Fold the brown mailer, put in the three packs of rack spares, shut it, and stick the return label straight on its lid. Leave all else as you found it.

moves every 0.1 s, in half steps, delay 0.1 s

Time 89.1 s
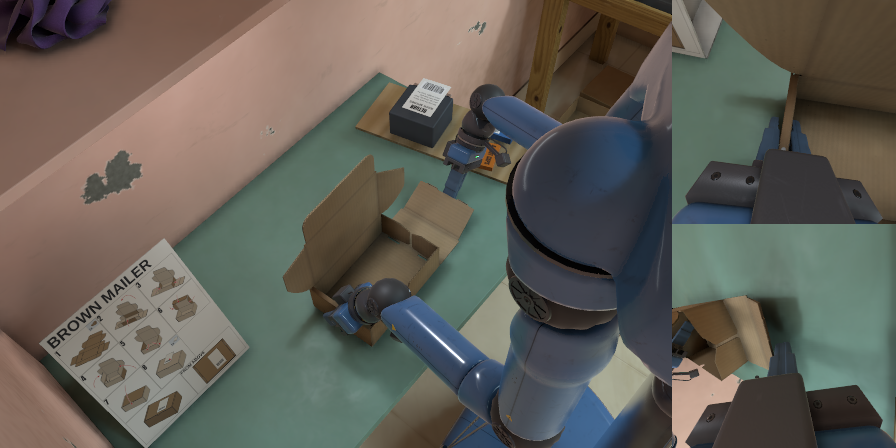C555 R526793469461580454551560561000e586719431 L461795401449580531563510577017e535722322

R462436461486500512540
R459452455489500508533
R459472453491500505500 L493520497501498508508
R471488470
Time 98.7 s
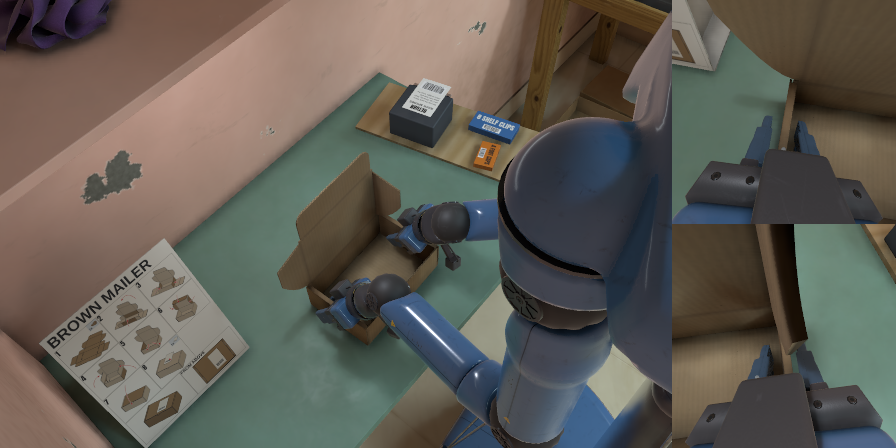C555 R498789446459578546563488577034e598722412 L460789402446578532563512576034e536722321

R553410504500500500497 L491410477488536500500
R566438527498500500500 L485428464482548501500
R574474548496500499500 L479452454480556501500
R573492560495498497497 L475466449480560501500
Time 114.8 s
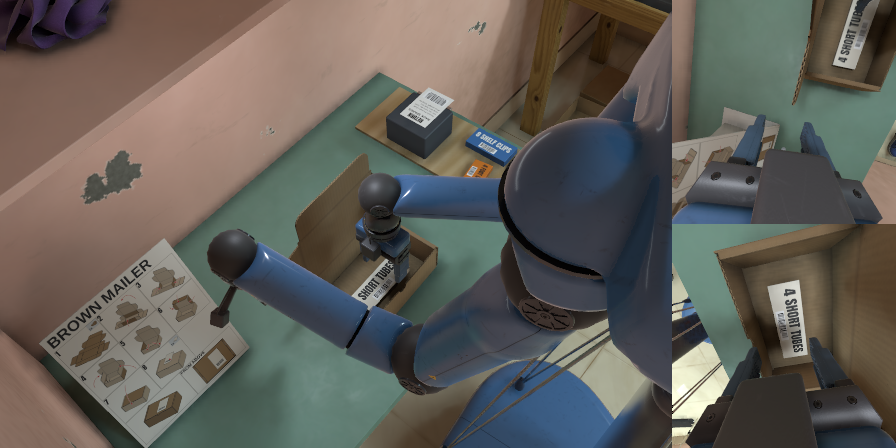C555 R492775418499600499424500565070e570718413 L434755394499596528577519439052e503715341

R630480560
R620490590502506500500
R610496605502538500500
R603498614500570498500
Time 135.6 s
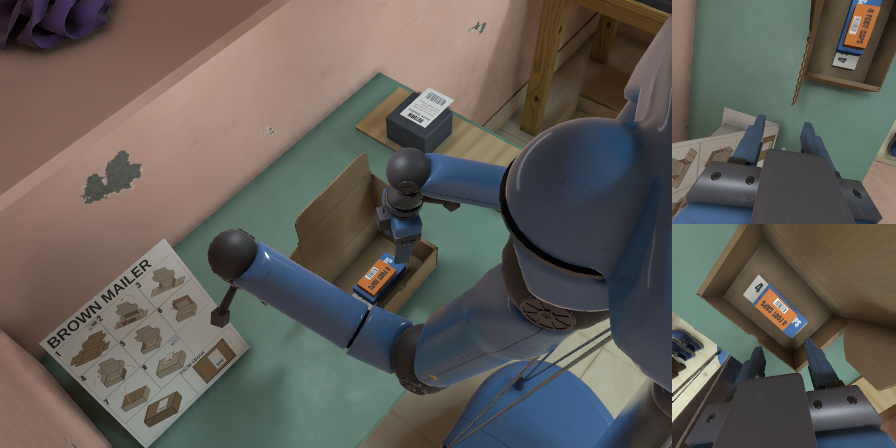C555 R498765422489599502485496599057e581720413 L434755394499596528577518439052e503715341

R544462552498582512500 L513500504477508463500
R537464559499574510500 L509498505482506472500
R529466561497560508500
R505476552499536506500
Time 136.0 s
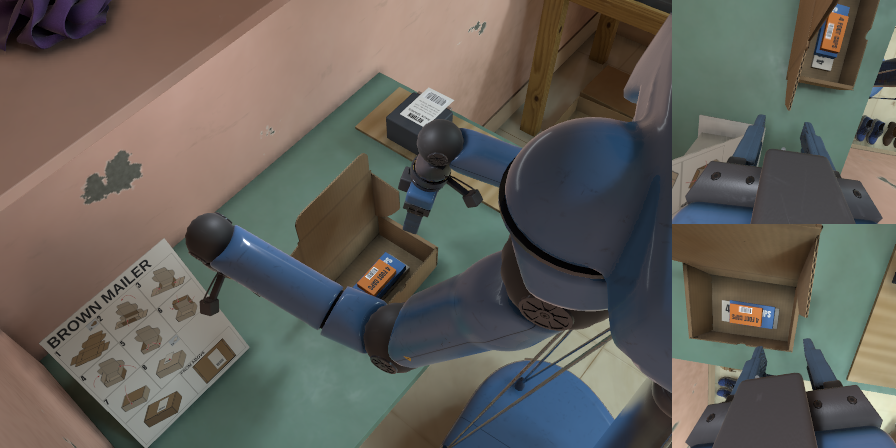C555 R507756434483598508542500591054e591721413 L436755395519597516576496435052e494710347

R483486539
R483494521502502500497
R491498505500500498497
R498500500
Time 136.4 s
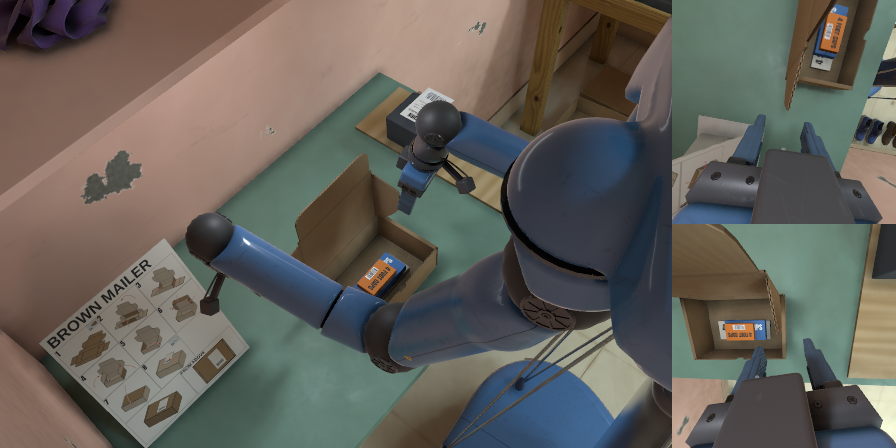C555 R505754441482598510552501585054e588721414 L436754395519597516576496435052e494710347

hold
hold
hold
hold
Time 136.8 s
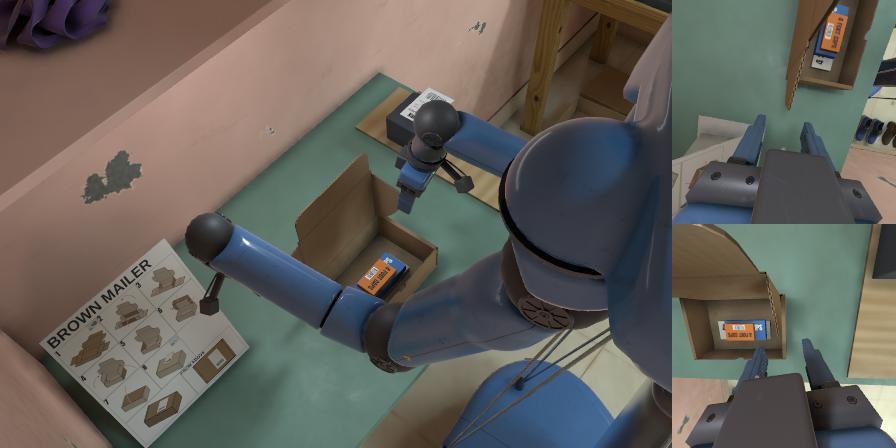C555 R505754441483598509552501585051e588721415 L436755395519597516576496435052e494710347

hold
hold
R480502513502502502500 L515500520502506502500
R461504524505502503500 L530500540503512504500
R456502529503502504500 L535500544
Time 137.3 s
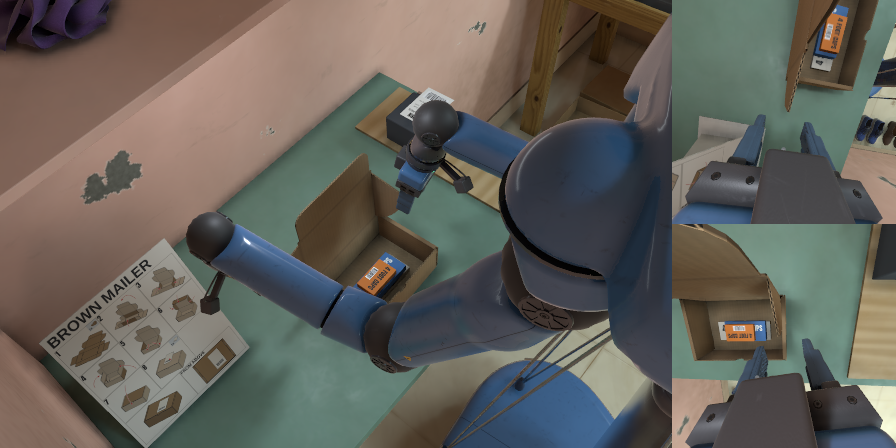C555 R503754442482598510552501585051e587721415 L437755397519597516575497434052e495710348

R459502526500500502485 L532498538500502500484
R468500519 L526498527
R481498511 L516500516
R493498505
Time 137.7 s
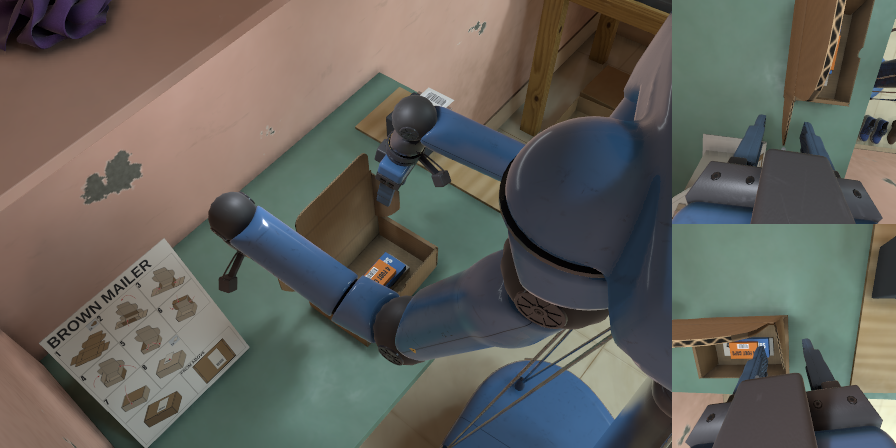C555 R494755448481598511553500585045e579720418 L444755405518597516572498431043e498711350

L502498500
hold
R500500500500500500464 L500498500502500500464
R500500500 L500500500
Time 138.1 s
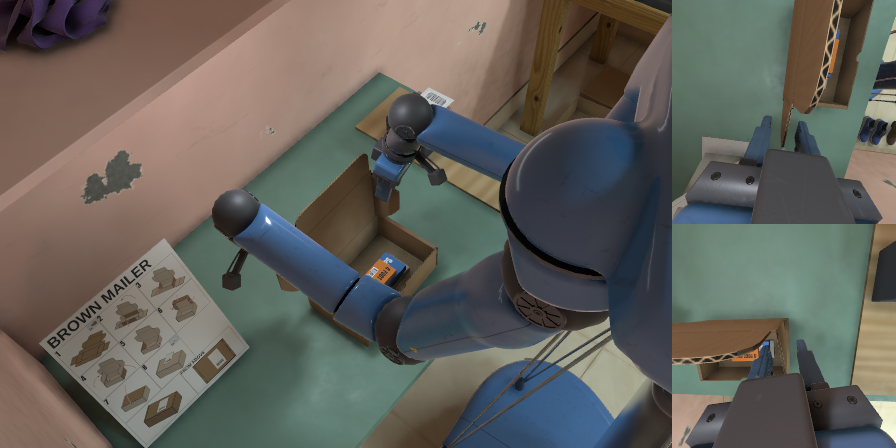C555 R493754448481597511553500585036e578719418 L445754406518597516572498431036e498711350

hold
hold
hold
hold
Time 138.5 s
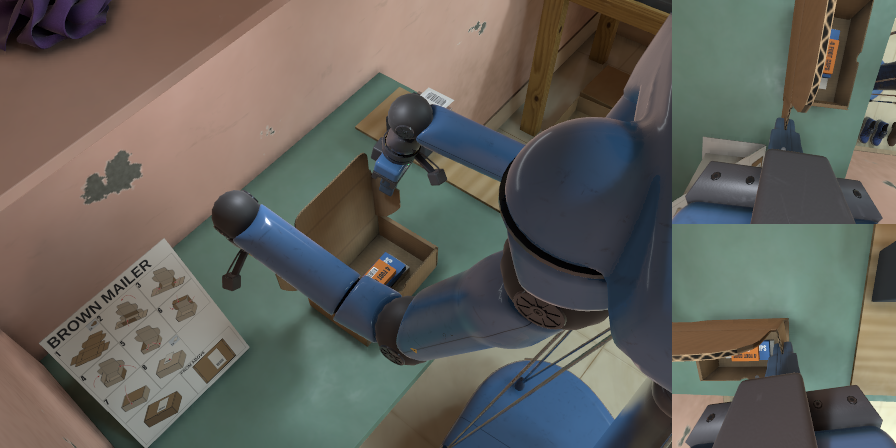C555 R493754448481597511553500585002e578719418 L445755406518597517572498431002e498711350

L507500495500474502500
L517500490500446502500
R502500500500502502500 L523500491500426502500
R504500499502500502500 L527500492500414502500
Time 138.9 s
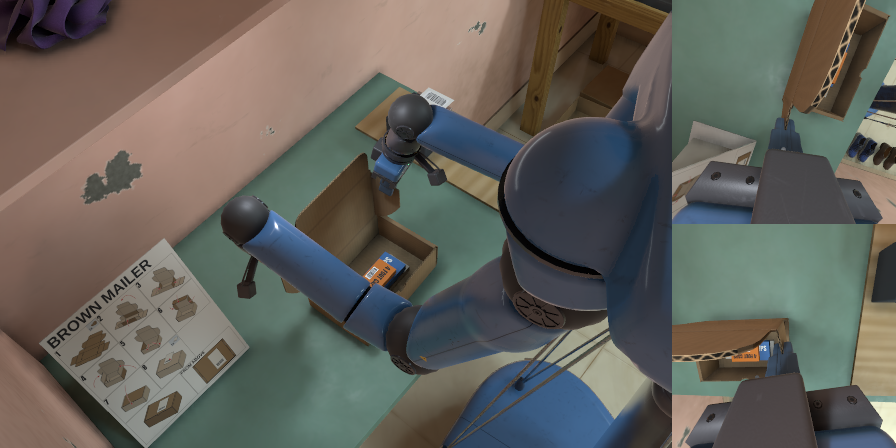C555 R493754448480597512553500585002e578719418 L447754404513597521588499453002e502714347

R508502499505500507500 L536502495505406505500
R512504496510500513500 L542504496512402510500
R513506494512500514500 L544506500516402510500
R513506494512502514500 L541508504517408508500
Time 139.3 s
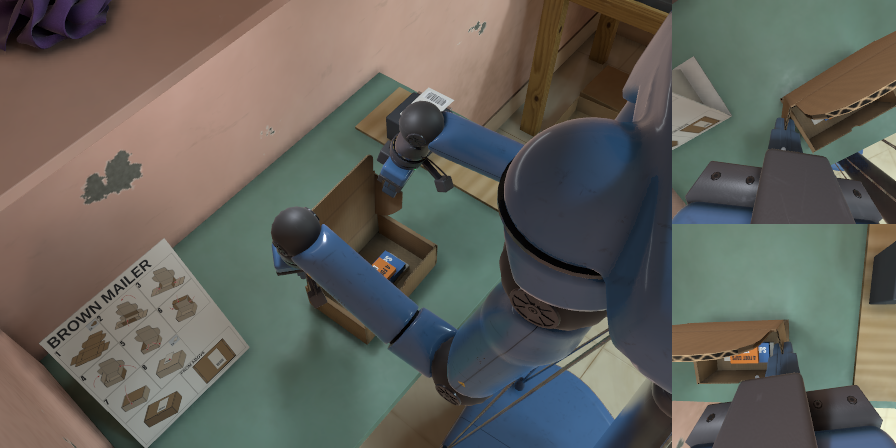C555 R495755448474595517553499585002e583720416 L455755403489595528597504523002e518720338

R511508492512510516500 L536510509521420507500
R509512491511518521500 L531512508523432509500
R510514486514522524500 L529514504526450512500
R514518484516524528500 L526518498527468516500
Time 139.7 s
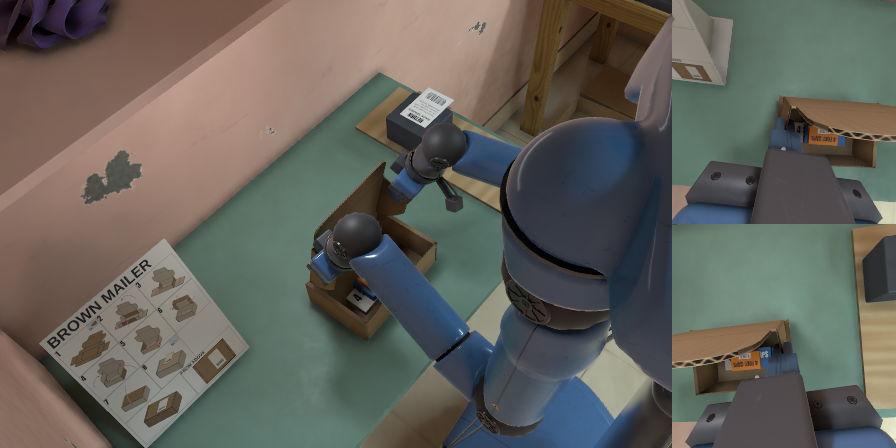C555 R498757446464589529562499579002e594722413 L462757405465589531569502573002e531722327

R520526483521516533500 L527526490530484526500
R524532484527504536500 L526532484531494534500
R526536486529500534500 L524536484529500534500
R523538489529500534500 L520538485527500534500
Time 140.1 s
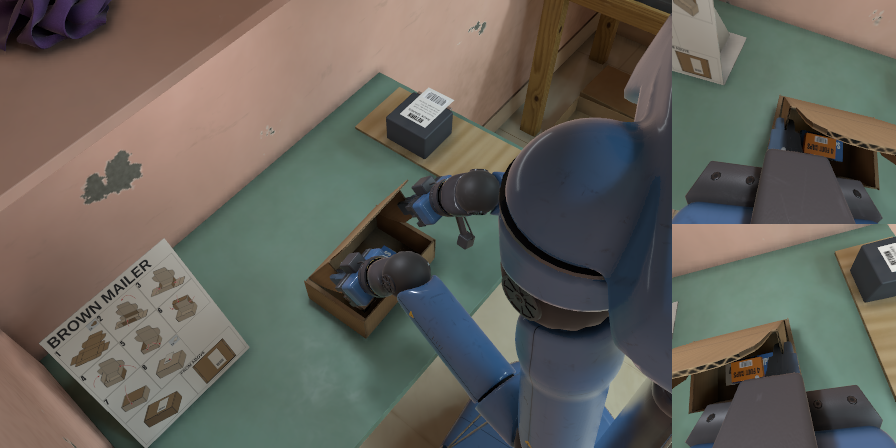C555 R502763443446570547568503573002e611721411 L468763402444570545561498580002e542720311

R519536489527500531500 L514536488525498531500
R513530494522500523500 L509530491520500523500
R508524497517500518500 L505524493515500518500
R508522499514500516500 L503522495512500516500
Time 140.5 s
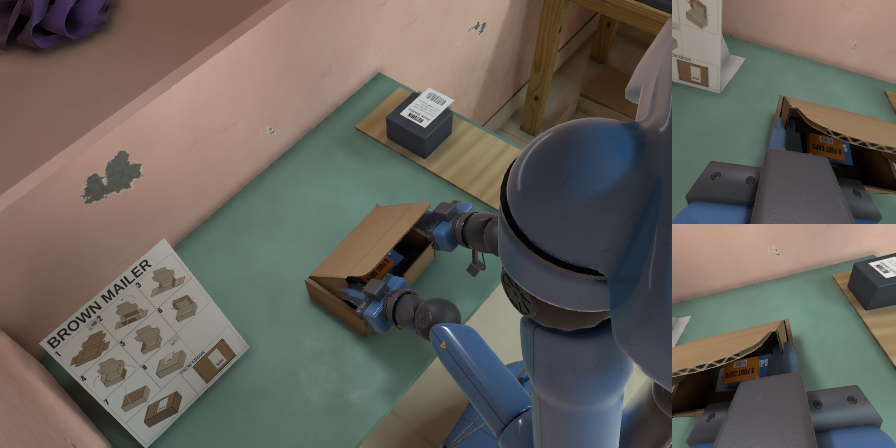C555 R505770440434548558567503574002e620719414 L471770400432547556562497578002e546717300

R508522497514500516500 L505522495512500516500
R508522499516498514500 L505522493511500519500
R506522501518498512500 L503522495509502519500
R506522499518498512518 L502522498508502517500
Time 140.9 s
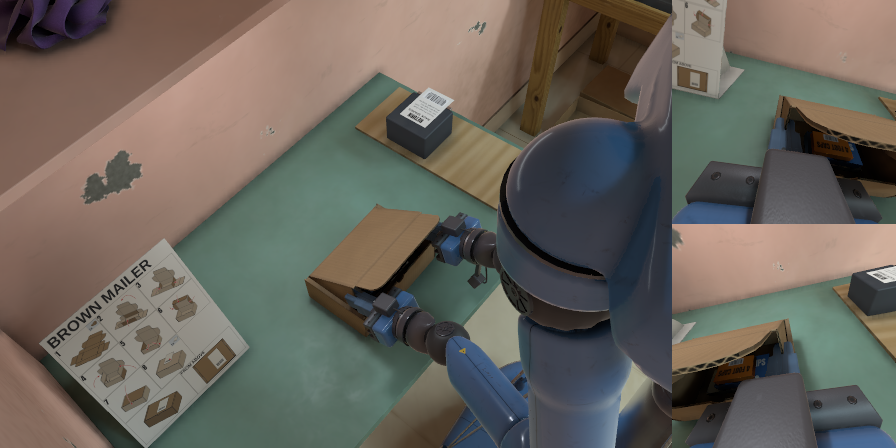C555 R507775440428532562565502576002e619719416 L472774399427532561564499577002e545717299

R502514500511498508500 L500514500507502509500
hold
hold
hold
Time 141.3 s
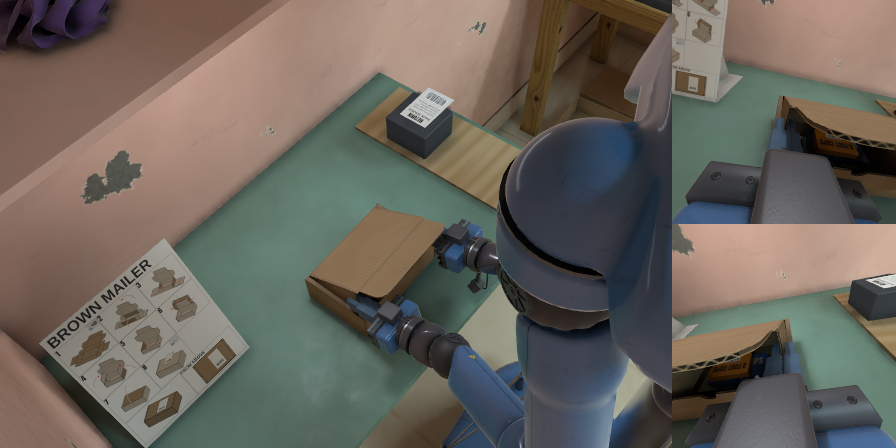C555 R507777440426524563564500577013e617719416 L473777399426524563565500576002e543718302

hold
R502498500
R509496493
R520494483
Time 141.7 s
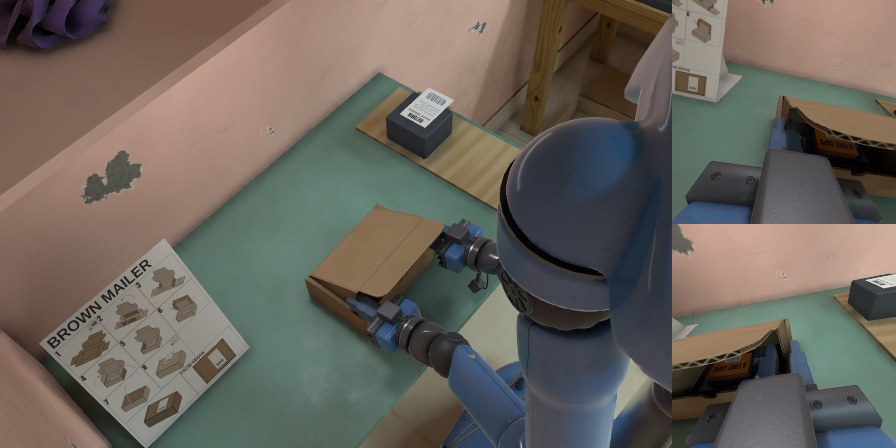C555 R508777439426524563564500576020e617719416 L473777399426524563565500576002e543718301

R531490473
R538488472498500498500
R538486501488502484500
R535488533475502469540
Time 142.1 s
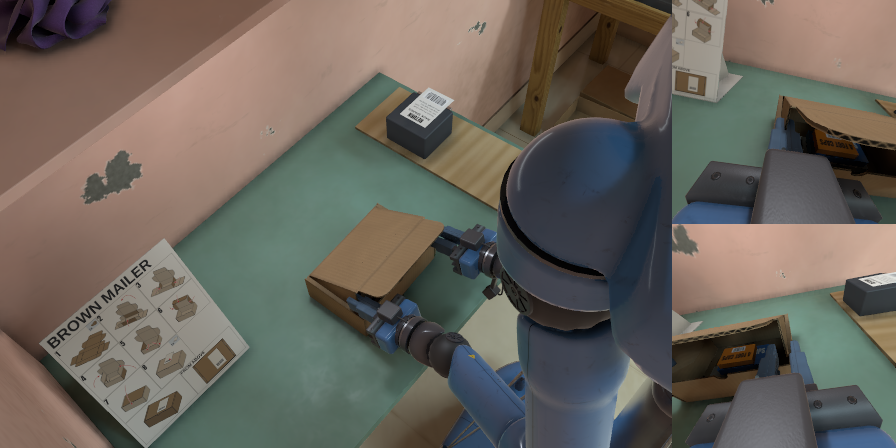C555 R515775434427527562565500576020e621718420 L473777399426524563565500576002e543718302

R525488547471500466540
R514488544473500469540
R510488543476500471540
R510490543475500469540
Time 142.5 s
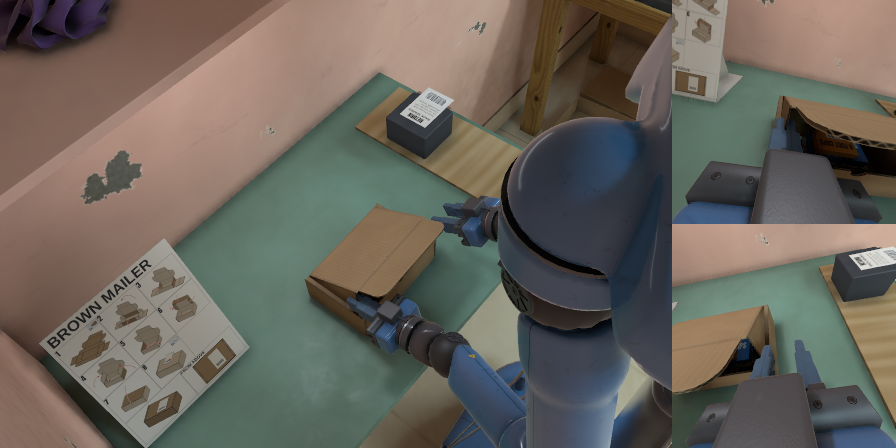C555 R520772444438556554565500576038e632715413 L473777399426524563565500576002e543718302

R501492548471500466540
R491494552468498462530
R485494553466496462500
R470496543471482480500
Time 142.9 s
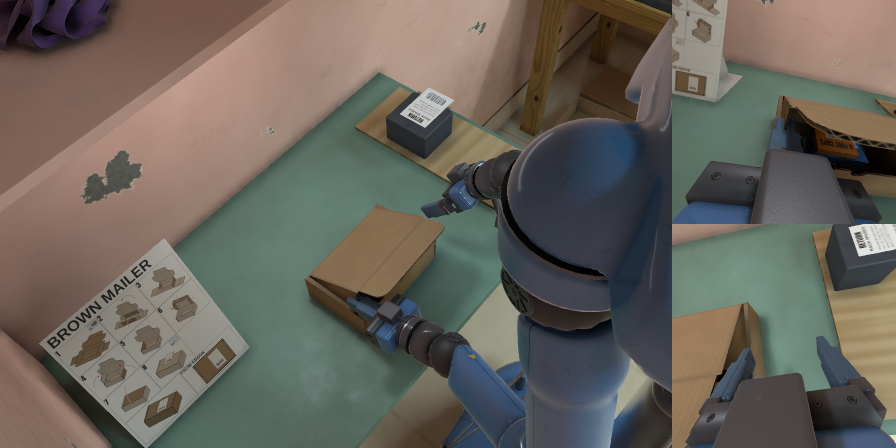C555 R520770455455581538565500576090e623718402 L473777399426524563565500576002e543718302

R446500532478466503500
R424504531476452518500
R410502535473442526500
R406498534474440528500
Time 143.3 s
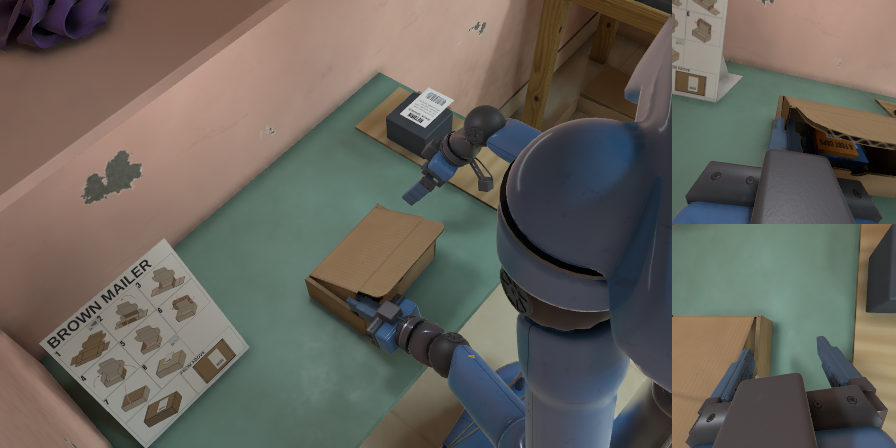C555 R506770464446584507540518590090e603721407 L473777399426524563565500576002e543718301

R409498527474440528500
R416498494472440528500
R429498443472438528500
R442502407474440528500
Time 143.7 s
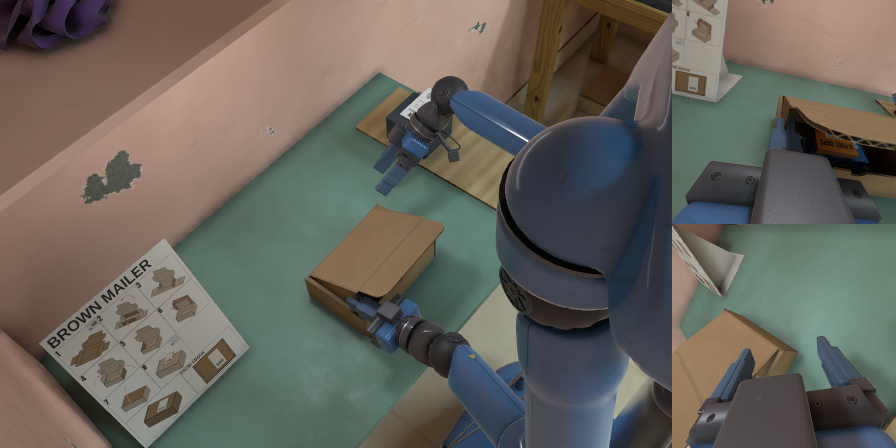C555 R487770465436567463491541591090e582719428 L473777399426524563565500576002e544718301

R454504393477450523500
R463508398484466514500
R469514411493484507500
R478520428
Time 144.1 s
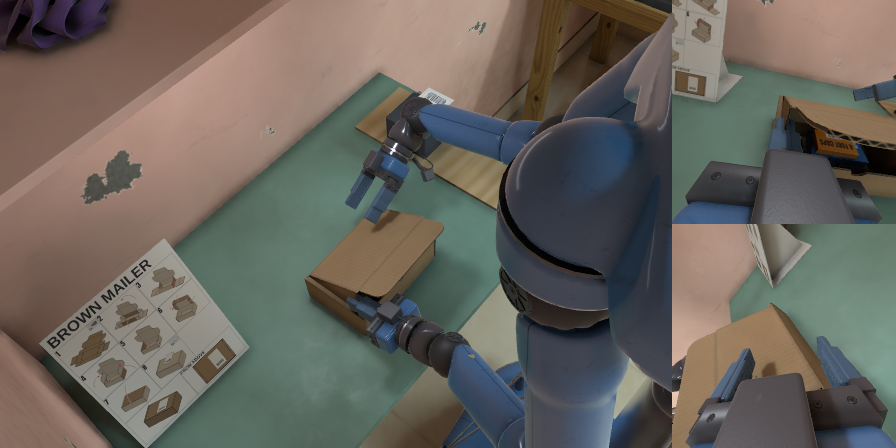C555 R477771444444550434457550575090e569714436 L473777399426524563565500576002e543718302

R487524449
R494520471
hold
hold
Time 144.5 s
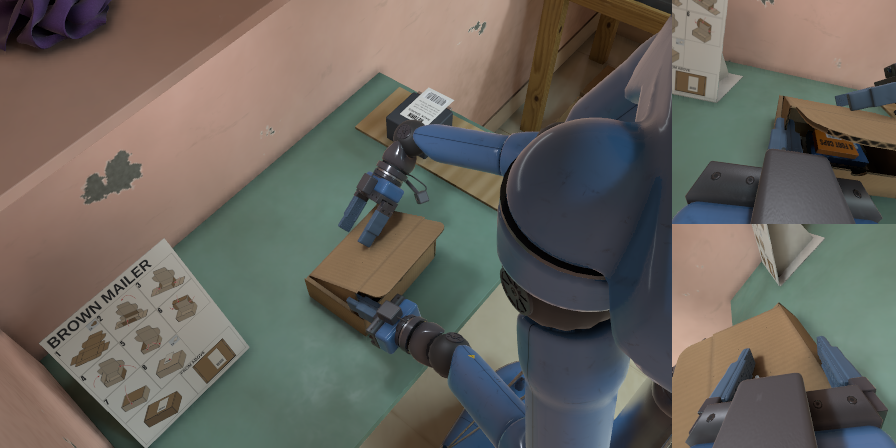C555 R474775435444550434456549575090e568714432 L473777399426524563565500576002e543718302

hold
L500500500500500500518
hold
hold
hold
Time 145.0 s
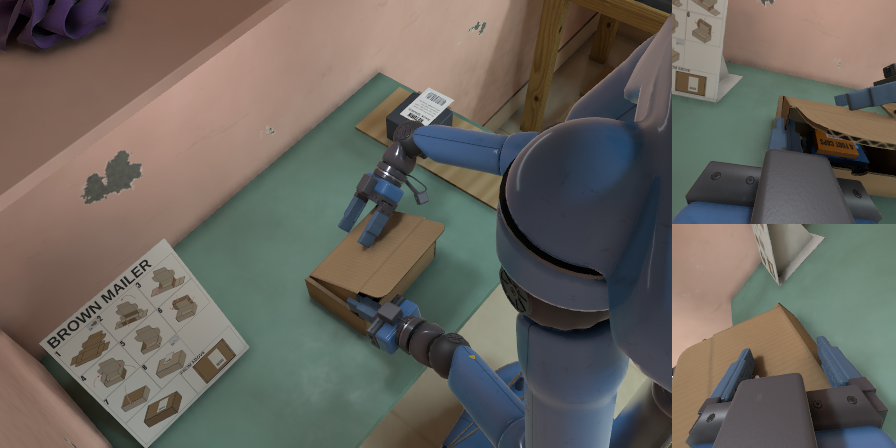C555 R474775435444550434456550575090e568714432 L473777399426524563565500576002e543718301

hold
hold
hold
hold
L505498495
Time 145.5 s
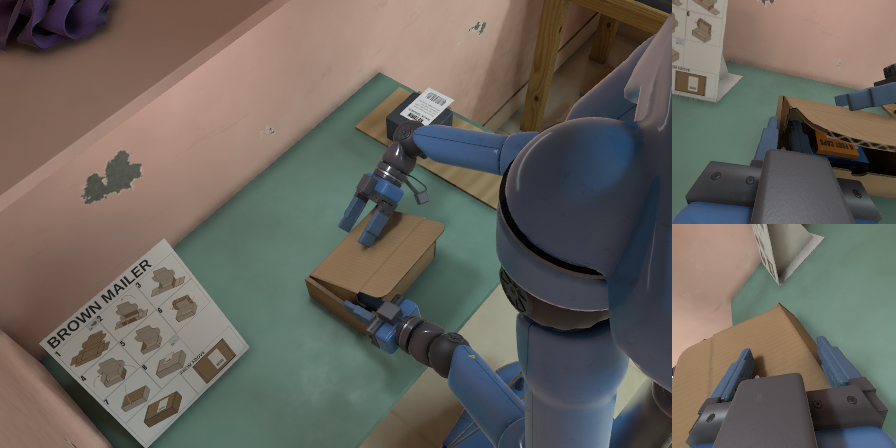C555 R474775435444550434456550575090e568714432 L473777399426524563565500576020e543718302

L514496486
L527492476
L538488468
L546478471498504498480
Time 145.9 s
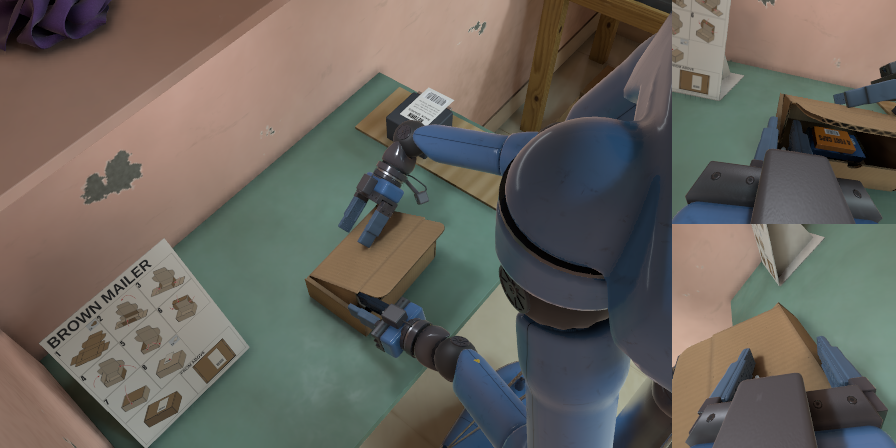C555 R474775435444550434456550575090e568714432 L475776397426524563565500576020e544717298

L555466478493510493500
L566452493488516490500
L574438512486520488500
L575434528486522488500
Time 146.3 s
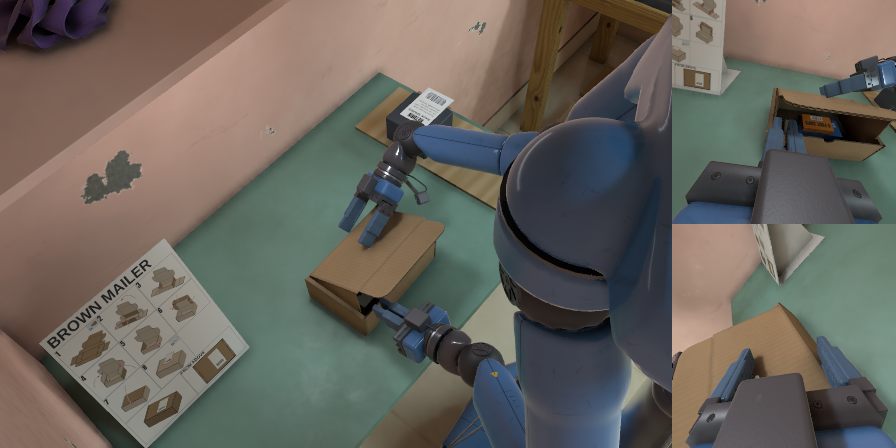C555 R474775435444550434456550575090e568714432 L488769391432531566570501572001e540711284

L567436543486524488500
R502502500500500498500 L550448549488520490500
R504504499497502496500 L529466550491514491500
R502504500497502496500 L512486539493510495500
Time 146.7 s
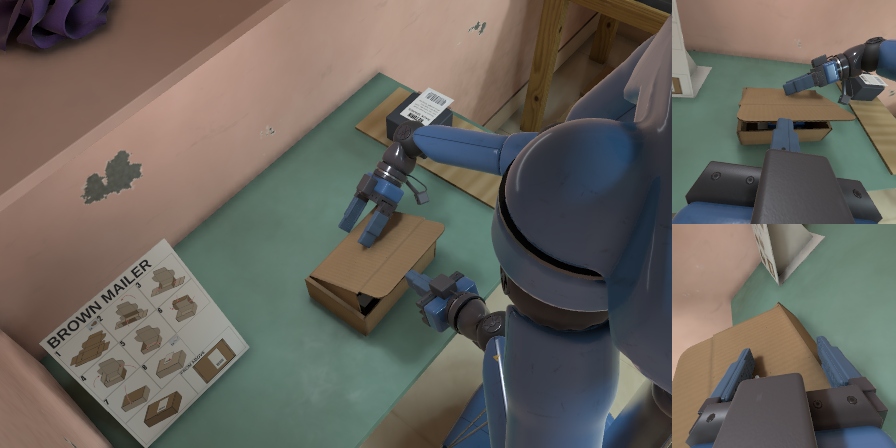C555 R474775435444550434457550575090e568714432 L502755399446544572580500560000e531709280

L503504522
L499516508
R500500500500502498500 L498520502
R500498500498502498500 L500518500500500498500
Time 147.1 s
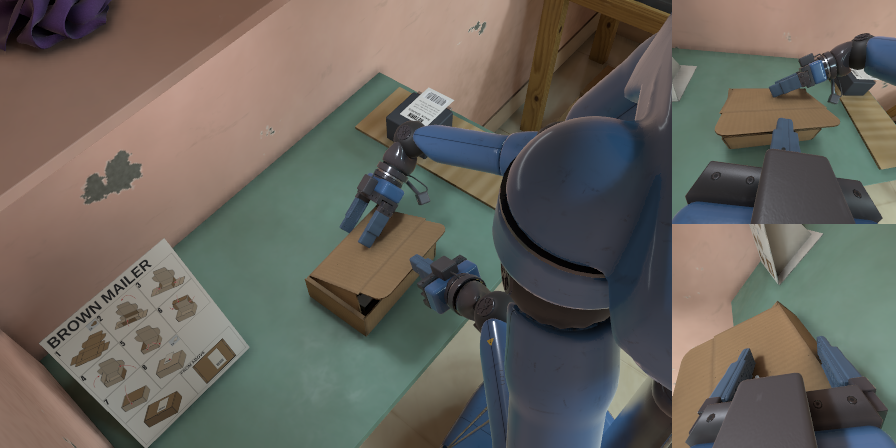C555 R475776435444550434458552574090e567714432 L504755405450547573583500556000e532712284

R500498502497502496500 L502520500498500498500
R500496502497502496500 L500526500496500499500
R500496502495502497500 L498532502495500497500
R502498500495502497500 L495538505497500496500
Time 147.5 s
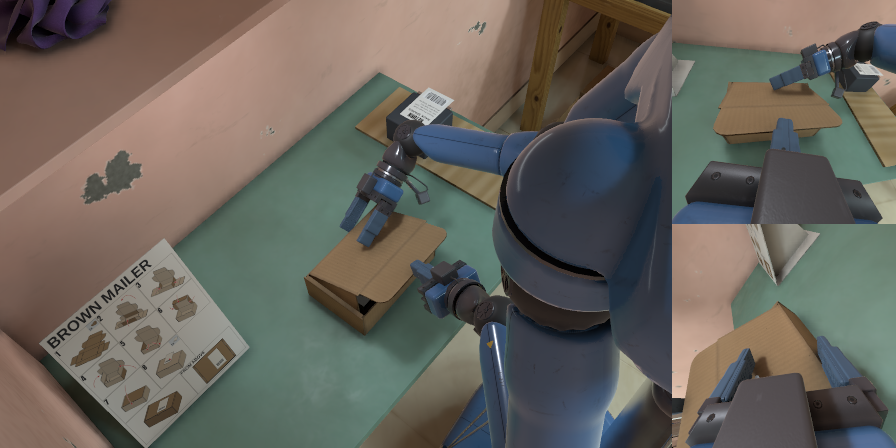C555 R474775435444550434461554575090e568714432 L504759405451549572583500556000e532712284

R501498496 L489544510498500498500
L484548516495500497500
R508500489495498497500 L475546526491500495500
L468540533489500492500
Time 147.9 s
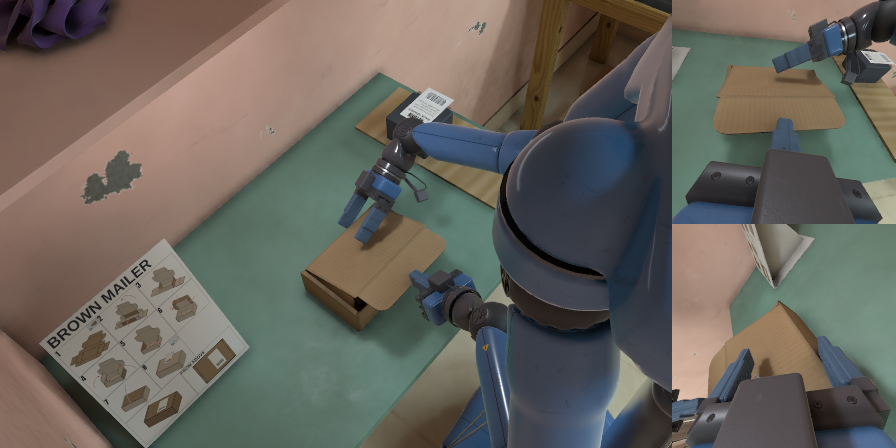C555 R473775437442550436463554576092e567714433 L504767404452552571583500556000e534713287

R506500489 L468534529484496488500
R503498493498498498500 L473524522478490485500
R503500493498496500500 L477518520475482479500
R501502494500496502500 L482516517472474476500
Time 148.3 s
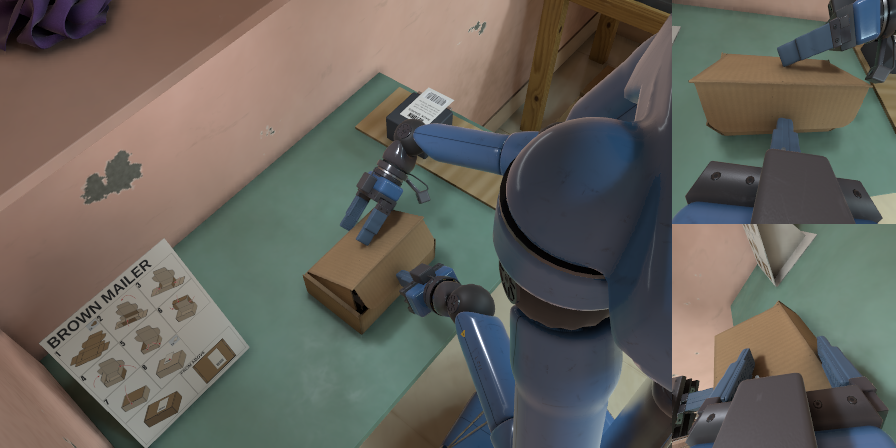C555 R474775436443551435463555575090e568714432 L497776410455565561581500559000e538717298

R501502494503496504500 L490514512470470472500
R503504493503494504500 L497512507472476474500
R503506493503494506500 L501510504477484477500
R503508493505494505500 L502512500483490480500
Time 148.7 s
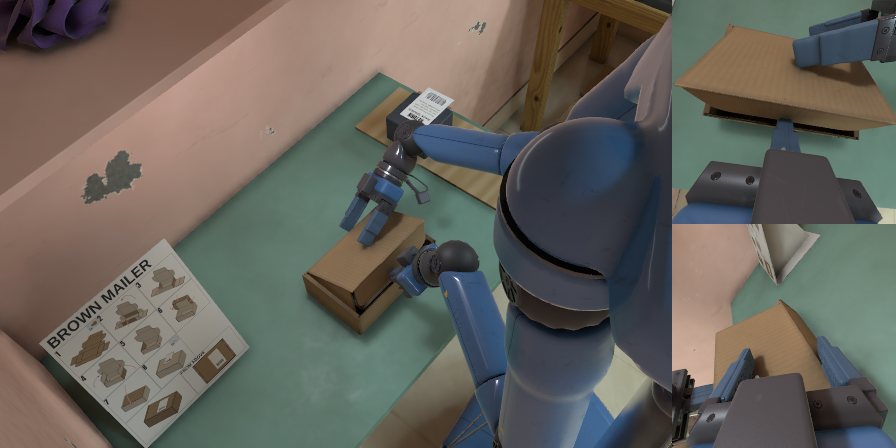C555 R474775435444550434460552575090e568714432 L495779412459582540569500572000e535721313

R503508492505494505500 L503514495486494484500
R503508492503496504500 L501510496490498487500
hold
hold
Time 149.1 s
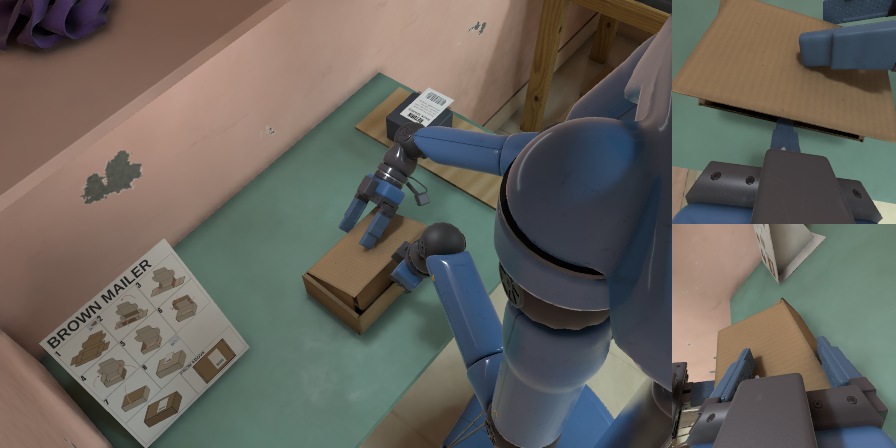C555 R474776435444550434455548575090e568714432 L496781412469591526565500576000e534721319

hold
R501506496507500505500
R501508496512500512500 L498498500
R501510496512496512500 L502496498
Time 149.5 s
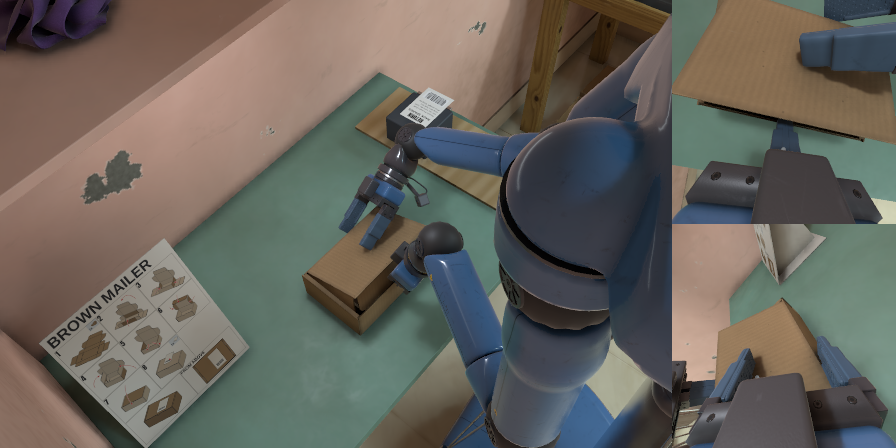C555 R474777435442550435454545576090e568715431 L496782411471592525565500576000e534722320

R501512496509494509500 L505494495
R501514496507494507500 L507490493
R499516496505496505500 L512486486
R501518494505496503500 L519482479
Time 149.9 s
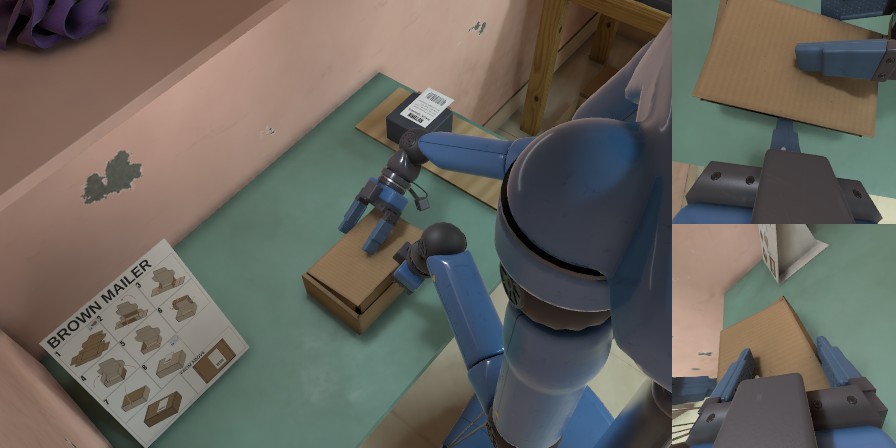C555 R475779434440550437448536577090e569715431 L498780410470592525565500576000e535721318

R501516496505496503500 L525478476
R502514498 L523476478
R502512498 L514480488
L496490515498502498500
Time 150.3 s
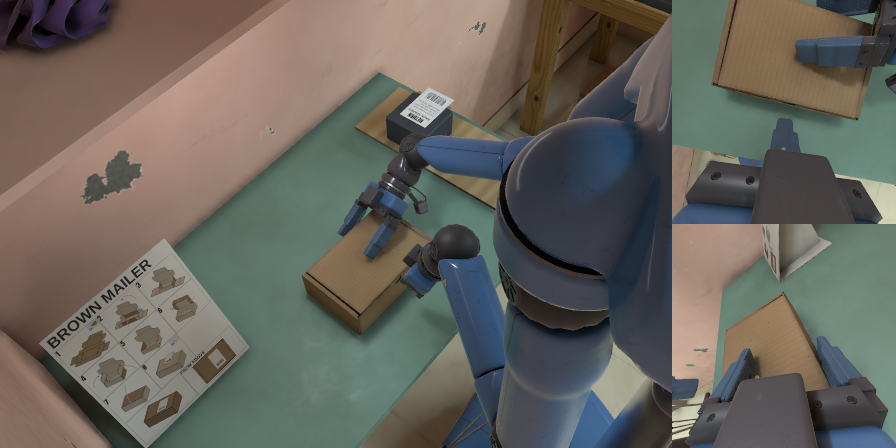C555 R475782433441550437445533577090e568715431 L502776406470592525565500576000e535721312

L480500541495504495500
L466506561493504493500
L463510566493506493500
R500504500 L471518551495506495500
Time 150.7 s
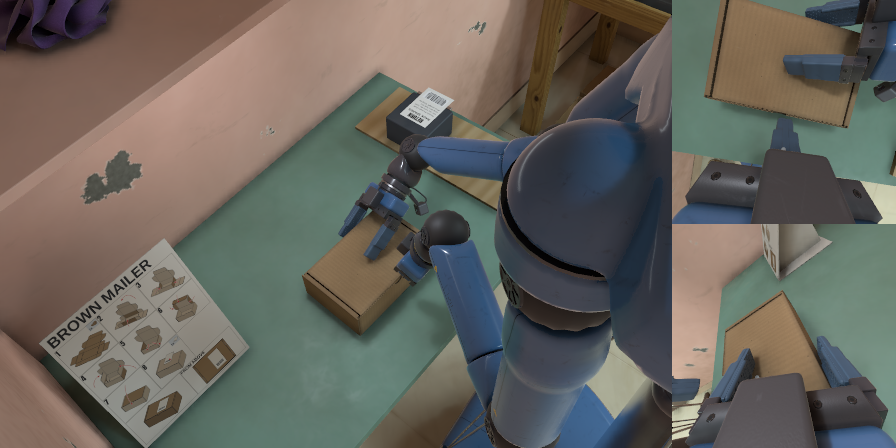C555 R475782433441550437445533577090e568715432 L500775411473593524566500575000e534722322

L484526529495504497500
L494524513
L498516502
L500512498
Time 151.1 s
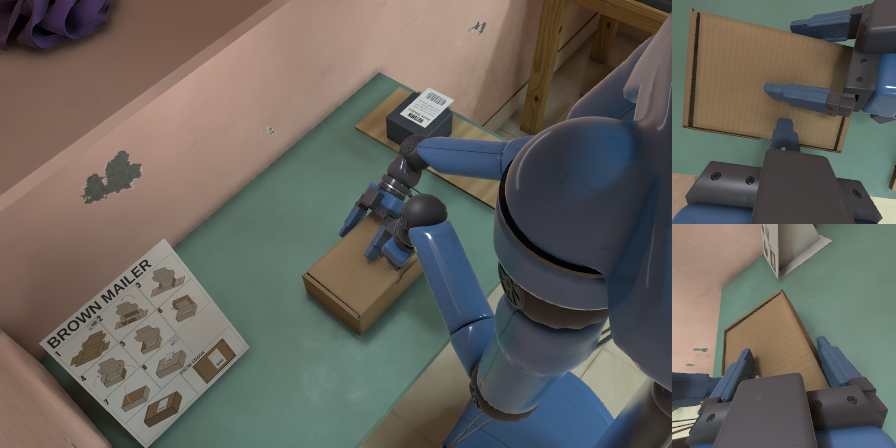C555 R475783433441550436445533577090e568714432 L494780421477595521569501573000e531721332

L500508500
L500506500
hold
hold
R510472517 L505474491
